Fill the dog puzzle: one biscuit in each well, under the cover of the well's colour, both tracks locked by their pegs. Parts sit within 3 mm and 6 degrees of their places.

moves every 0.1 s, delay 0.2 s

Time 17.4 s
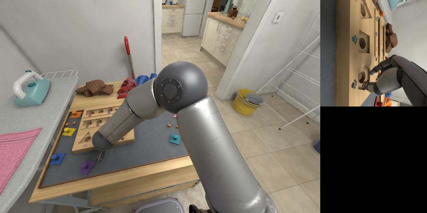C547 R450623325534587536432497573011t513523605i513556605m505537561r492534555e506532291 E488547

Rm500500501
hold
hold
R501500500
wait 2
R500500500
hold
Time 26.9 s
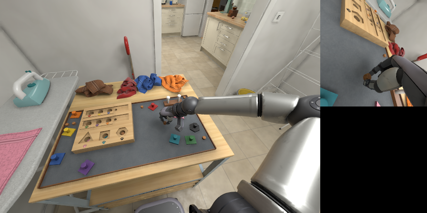C547 R499621338500600507416497554005t513528605i513552606m506537558r492535551e577546290 E488547

R416497478511500494500
R416499477512501494500
R415500477512501494500
R415500477512501494500
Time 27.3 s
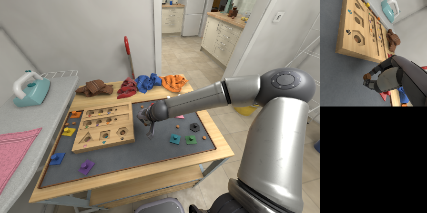C547 R473619331509598519415498553005t513528605i513552606m506537558r492535551e553538300 E488547

R416501477511500494500
R422503478509500495500
R430506480508500496500e426513490
R446510484505500497500e444516491
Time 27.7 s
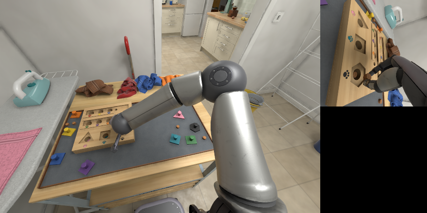C547 R446619325516594531416497554005t513528605i513552606m506537558r492535551e523538301 E488547

R463513489504499498500e460517494
R480515494
R492514498
R498509500
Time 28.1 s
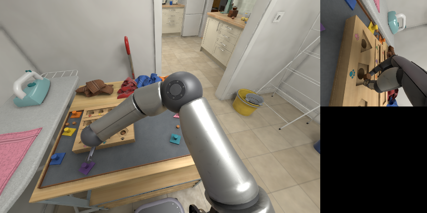C547 R431623321519591536415497553005t513528605i513552606m506537558r492535551e507543299 E488547

R500504500
hold
hold
Rt501503499i501497499
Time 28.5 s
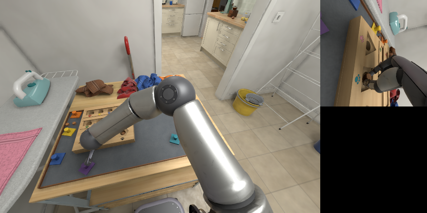C547 R430626321519591536415497553004t512528605i513552606m506537558r492535551e505545299 E488547

Rt501500500i500499500
Rt501498500i500501500
Rt500497500i499503500
Rt500495500i499504499
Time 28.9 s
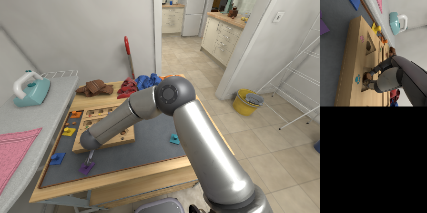C547 R430626321519591536415497553006t512527605i513554606m506537558r492535551e505545299 E488547

Rt501494500m500500501r500500501
Rt501495500i500501500m500500502r500499503
Rr500499504
R500498499i500499500m500500502
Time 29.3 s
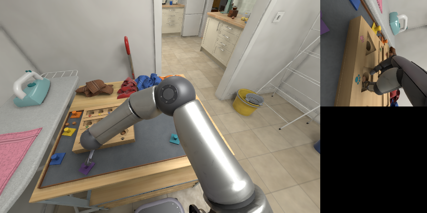C547 R430626321519591536415497553012t512523604i512557605m506537559r492534552e505545299 E488547

R500494499r500500502
R500492499t501499500m500500502
R500493500t500501500
hold
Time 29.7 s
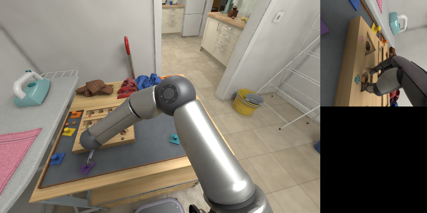C547 R431625321519591536415497553013t513521605i512556606m506537561r492534555e506544299 E488547

hold
Rt500501500
R500499499
Rt500496500i500504500
R500496499i500505500
R501493501t500496500
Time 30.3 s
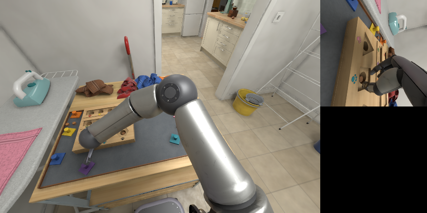C547 R431624321519591536415497553013t513522605i512557606m506537562r492534555e506543299 E488547

R505490506499501500500
R511489514498501501500
R522489531495501503500
R534492546493502504500
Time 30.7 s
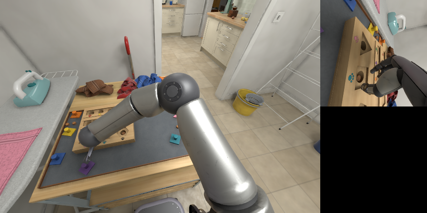C547 R433621324519592535416497554019t513518605i513561606m506537562r492534555e508542299 E488547

R543494560490503506500e554509521
R549497566487503507500
R550498570486503509500
R551499570485503509500
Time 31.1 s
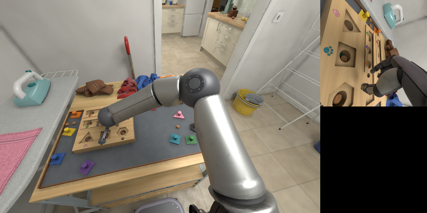C547 R444619340514596525417498556019t513518605i513561606m506537562r492534555e524544305 E488547

R550501570486504509500e544536515
R548505567487503508500e535544514
R542514557490503506500e523545512
R534521545492502504500
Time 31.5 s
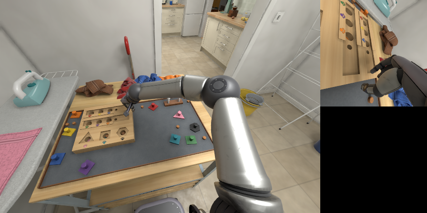C547 R460620362505600508420499560019t513518605i513561606m506537562r492534555e539554310 E488547

R521523527495501503500
R511520514
R503513504
hold
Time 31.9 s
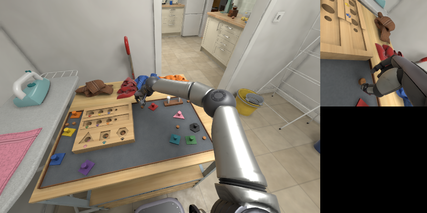C547 R469627374500600500421500561019t513518605i513561606m506537562r492534555e542566312 E488547

hold
hold
hold
hold
hold
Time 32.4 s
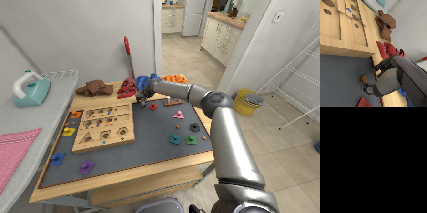C547 R469629374500600500421500561019t513518605i513561606m506537562r492534555e541567312 E488547

R499498498
hold
hold
R499499499
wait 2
R499505499501500502500t500505500i500495500
R499509499502500503500t500506500i500494500
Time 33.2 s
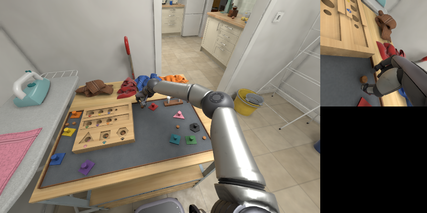C547 R469628374500600500421500561019t513518605i513561606m506537562r492534555e541567312 E488547

R500512499i500494500
R500510500t500505500i500494500
R500507500t500504500i501494500
R499503499t500504500i501494500
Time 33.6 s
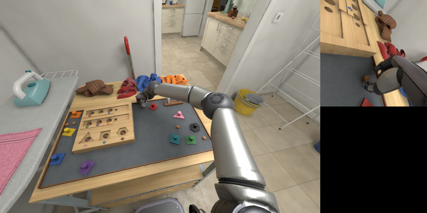C547 R469632375498600502421497561008t513525605i513554606m506537562r492534555e542568312 E488547

Rt500501500
Rt500504499i500495498r500500499
Rm500500498r500500498
Rt501507498i501494498m500500497
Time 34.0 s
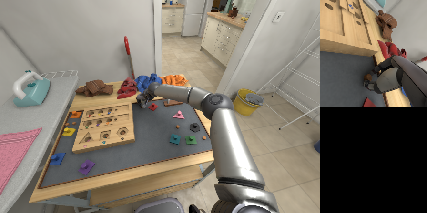C547 R469633375498600502421497561006t513525605i513551606m506537562r492534555e542569312 E488547

Rr500500498
hold
Rm500500498r500501498e502504500
Re505511500
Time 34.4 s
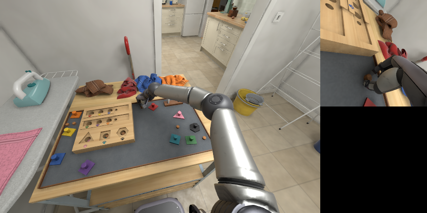C547 R469633374498600502421497561006t513526604i513551606m506537559r492534553e542569312 E488547

Re507517500
Re508523500
hold
R500498499
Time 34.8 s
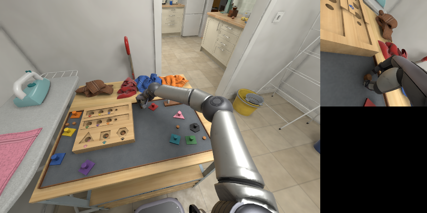C547 R469633374498600502421497561006t513526604i513551606m506537558r492535551e544573313 E488547

R499490499501500500500
R495479495502500499500
R484467484504499498500e502496500
R470462470506499496500e497489500
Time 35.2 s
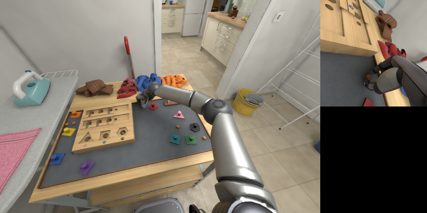C547 R468629374498600503421497561006t513526604i513551606m506537558r492535551e545574312 E488547

R456469455508498494500e487487501
R446478446511498493500e475477501
R440490439512498492500e462480501
R438497437513497491500e452484499
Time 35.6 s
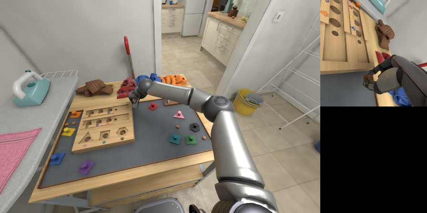C547 R457620363503599511420496559006t513526604i513551606m506537558r492535551e541570313 E488547

R437500437513497491500e444485495
R438500437514497491500e437489491
R438500437513498491500e431489484
R439501438513498492500e428493478
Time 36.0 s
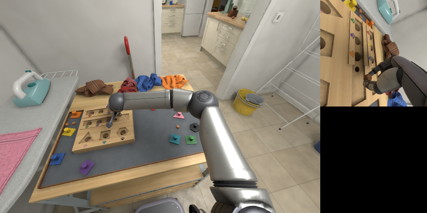C547 R437619343513596526417496556006t513526604i513551606m506537558r492535551e525564311 E488547

R442502441511498493500e430498473
R448503447509498494500e439502471
R460506458506498496500e451505474
R471509470504499498500e467508480
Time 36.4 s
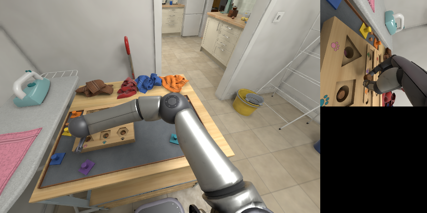C547 R418620324521590538416496554006t513526604i513551606m506537558r492535551e502563304 E488547

R484511483502499499500
R493512492
R498509497
hold
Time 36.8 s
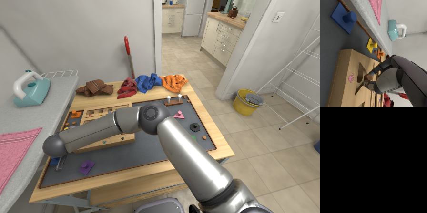C547 R410623316522588542415497553006t513526604i513551606m506537558r492535551e493565299 E488547

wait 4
R501499500
R502500501
hold
hold
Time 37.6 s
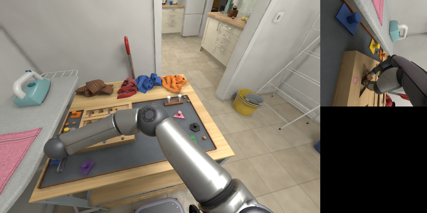C547 R410624316522588542415497552006t513526604i513551606m506537558r492535551e493566299 E488547

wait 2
R500498499
R501497499
hold
R501498500500501499500
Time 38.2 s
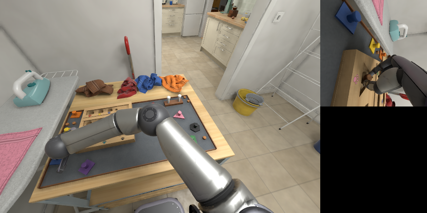C547 R410624317522588542415497552006t513526604i513551606m506537558r492535551e493566299 E488547

hold
hold
R500499499500500500500
hold
